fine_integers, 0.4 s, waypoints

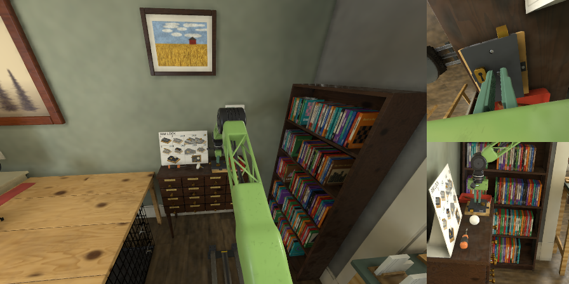R 1014 -174 55, 0 -1 -100, 98 -22 0, 12. Camera 28 167 744, 86 -26 -43, -29 -96 0
101400,-17365,5538,24534,19586,-103,1232

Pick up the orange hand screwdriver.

105961,-2142,7214,21585,17663,-4752,4632
